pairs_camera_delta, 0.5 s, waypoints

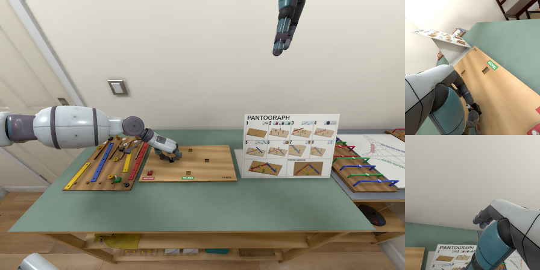R 208 -242 362, 0 78 63, 45 -56 69, 119, tips 21 -14 152, 30 130 154, 6 130 155. L -157 123 702, 10 66 75, -99 3 11, 7, tips 26 -37 134, 27 -73 136, 9 -56 79. Base. Camera 570, 0 -77 -63

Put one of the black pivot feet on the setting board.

R: position x=+0 y=+0 z=+0 rotation rx=+0.1 ry=-0.1 rz=-0.1 thumb thumb_x=+0 thumb_y=+0 thumb_z=+0 index index_x=+0 index_y=+0 index_z=+0 | L: position x=-3 y=+3 z=+0 rotation rx=-1.6 ry=-1.4 rz=+1.6 grip=-7 thumb thumb_x=+1 thumb_y=-17 thumb_z=-8 index index_x=+3 index_y=+14 index_z=-7 middle middle_x=+0 middle_y=+1 middle_z=+1 | base forward=+0 left=+0 turn_left=+0.0
